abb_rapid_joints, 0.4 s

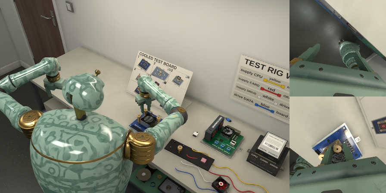R joints 82 23 -73 82 115 -121 -128, 547 -121 932, 0 0 -100, 70 -71 0, 32. L joints 104 73 -80 121 146 -129 95, 396 340 1064, 0 0 -100, 0 -100 0, 110. Torso joints 308. Base. Camera -532 -437 1981, 73 22 -64, 27 -96 -2
T_ROB_R: MoveAbsJ [81.7,23.4,-72.9,81.6,114.9,-120.8,-128.2], vmax, fine, tool0;
T_ROB_R: g_MoveTo 32.4;
T_ROB_L: MoveAbsJ [104.0,72.9,-79.7,120.5,146.0,-128.8,95.0], vmax, fine, tool0;
T_ROB_L: g_MoveTo 110.0;
Set_torso [308.5];
Set_base [0.0,0.0,0.0];

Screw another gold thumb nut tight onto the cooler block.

T_ROB_R: MoveAbsJ [79.0,22.7,-68.7,81.6,114.0,-124.6,-155.4], vmax, fine, tool0;
T_ROB_R: g_MoveTo 18.4;
T_ROB_L: MoveAbsJ [104.0,72.8,-79.7,120.5,146.0,-128.9,95.0], vmax, fine, tool0;
Set_base [0.1,0.0,0.0];
